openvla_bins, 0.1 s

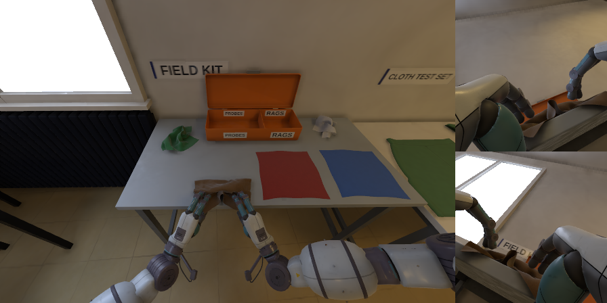R 46 225 673, -40 -36 84, -15 -88 -45, 73, tips 22 11 153, 30 105 155, 6 105 155. L -92 221 671, 40 -37 84, -14 88 46, 68, tips 21 -14 154, 30 -101 155, 6 -103 154. Base. Head 0 45. Camera 1446, 0 -71 -71

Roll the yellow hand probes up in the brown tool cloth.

128 127 127 128 128 128 140 128 128 128 128 127 128 128 127 128 128 128 127 128 128 127 132 128 124 128 128 130 128 128 128 128 128 128 128 128 128
